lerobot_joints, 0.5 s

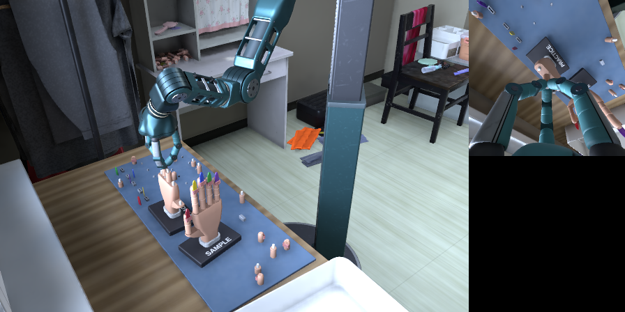R joints -64 36 80 -43 -109 -109, 351 403 189, 0 1 -100, -92 40 0, 3, tips 0 -8 151, 9 5 152, -9 5 152. Torso joints 753. Base. Camera -41 1267 783, 19 -82 -53, -98 -20 -4
{"j1.pos": -64.3, "j2.pos": 36.3, "j3.pos": 80.4, "j4.pos": -42.5, "j5.pos": -108.8, "j6.pos": -109.1, "grip.pos": 2, "thumb_x.pos": 0.0, "thumb_y.pos": -8.3, "thumb_z.pos": 151.5, "index_x.pos": 8.6, "index_y.pos": 5.0, "index_z.pos": 151.7, "middle_x.pos": -9.1, "middle_y.pos": 5.2, "middle_z.pos": 151.6, "t1.pos": 753.2, "forward.pos": 0.0, "left.pos": 0.0, "turn_left.pos": 0.0}

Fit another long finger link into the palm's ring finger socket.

{"j1.pos": -63.8, "j2.pos": 35.7, "j3.pos": 76.2, "j4.pos": -41.5, "j5.pos": -105.5, "j6.pos": -106.6, "grip.pos": 0, "thumb_x.pos": 0.0, "thumb_y.pos": -1.3, "thumb_z.pos": 148.1, "index_x.pos": -0.7, "index_y.pos": -0.4, "index_z.pos": 146.7, "middle_x.pos": 0.5, "middle_y.pos": -0.3, "middle_z.pos": 146.1, "t1.pos": 752.4, "forward.pos": -0.1, "left.pos": 0.0, "turn_left.pos": 0.0}
